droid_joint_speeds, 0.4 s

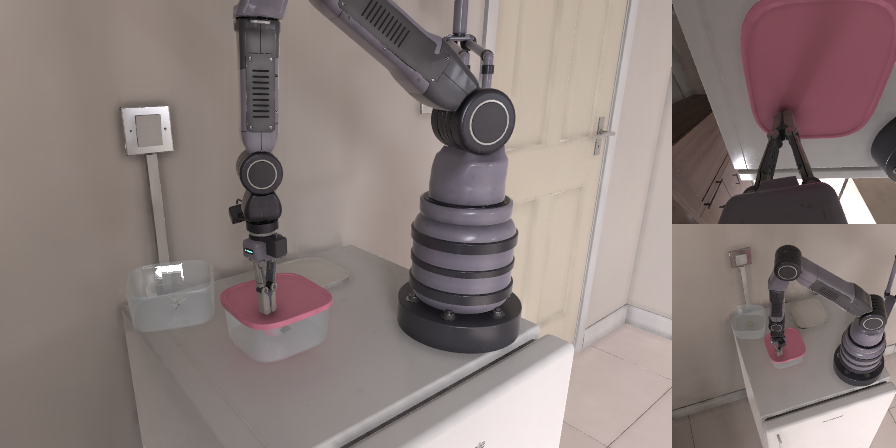R joints -25 47 131 0 3 -124, 294 135 936, -1 0 -100, -52 -85 1, 0. Camera 98 778 1268, 13 -94 -30, -99 -14 -1

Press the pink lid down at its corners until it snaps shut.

[0.00, -0.08, 0.02, 0.01, 0.06, -0.01, 1.00]
